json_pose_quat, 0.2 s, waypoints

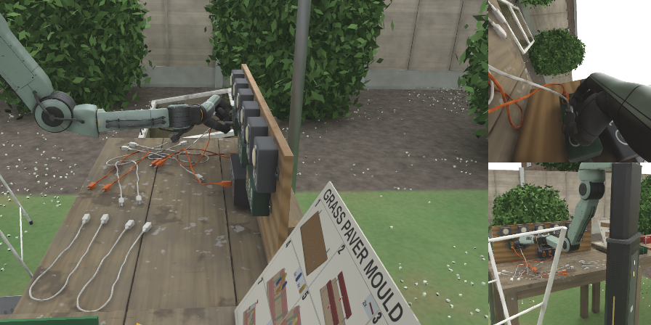R 809 -178 137, 81 -16 -56, 47 73 48, 2, tips 21 41 128, 25 69 131, 8 54 76, -14 52 68. Base. Camera -85 -1376 613, 58 72 -38, 79 -62 3
{"arm": {"position": [0.809, -0.178, 0.137], "rotation": [0.459, 0.350, 0.810, 0.101], "gripper": 0.002, "thumb": [0.021, 0.041, 0.128], "index": [0.025, 0.069, 0.131], "middle": [0.008, 0.054, 0.076], "ring": [-0.014, 0.052, 0.068]}, "base": [0.000, 0.000, 0.000]}

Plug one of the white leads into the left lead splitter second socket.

{"arm": {"position": [0.811, -0.178, 0.137], "gripper": 0.001, "thumb": [0.025, 0.067, 0.114], "index": [0.030, 0.045, 0.114]}}
